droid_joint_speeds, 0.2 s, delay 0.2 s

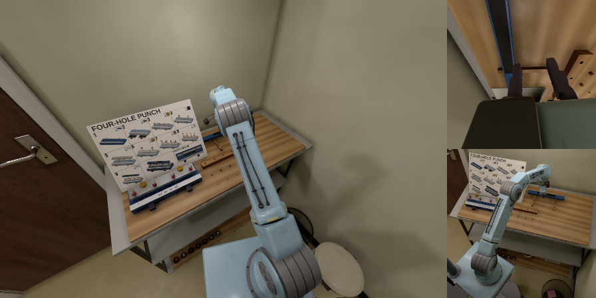R joints -12 54 -18 60 -11 79 33, 723 27 90, 1 -7 -100, -86 -51 3, 37. Torso joints 472. Head -12 45. Camera 20 168 642, 69 -14 -71, -20 -98 0

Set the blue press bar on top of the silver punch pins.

[0.08, 0.32, -0.07, -0.59, -0.06, 0.34, 0.16, 0.48, 0.000, 0.00, 0.00]
